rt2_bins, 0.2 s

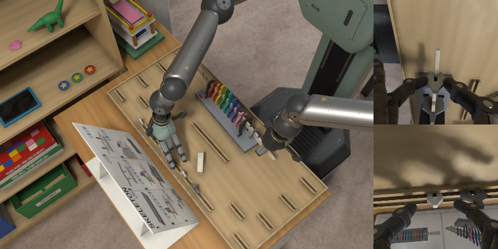R 748 -104 58, 17 3 -98, -1 100 2, 53, tips 0 -37 145, 23 102 129, 0 34 147, -23 100 131. L 489 151 108, -3 -17 -98, 100 -5 -2, 20, tips 0 20 144, 23 -83 144, 0 -18 146, -23 -84 143. Base. Camera 971 438 1258, -25 -40 -88, -79 61 -5

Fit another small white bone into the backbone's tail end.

0 128 128 125 128 128 128 165 128 130 128 128 128 128 128 126 128 128 128 128 128 128 125 128 128 128 244 128 128 128 128 128 128 128 128 128 128 128 128 128 128 128
